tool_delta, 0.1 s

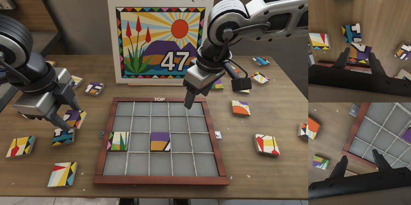R 127 319 260, 0 100 0, -76 0 -64, 66. L -224 318 195, 0 100 0, 10 0 99, 51. Base. Head -1 53. Camera 387, 0 80 61, 100 0 0

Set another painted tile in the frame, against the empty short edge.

R512449499500500484500 L448513500499499499495 B500500500
